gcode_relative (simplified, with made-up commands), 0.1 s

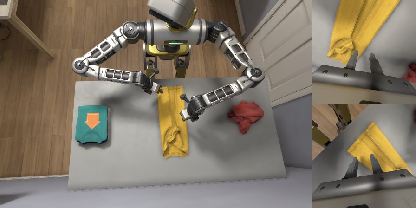R 283 -83 891, -1 51 -86, 53 73 43, 35. L 464 68 932, 10 -2 -99, -32 95 -5, 34. Base. Camera 638 -154 1902, -26 5 -96, 5 100 4

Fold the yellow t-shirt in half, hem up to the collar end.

T1 G91 G1 X0.7 Y-0.1 Z-0.8 A0.0 B0.9 C-1.5 S35.3
T2 G91 G1 X-5.6 Y4.8 Z0.3 A-1.6 B0.3 C2.5 S34.3
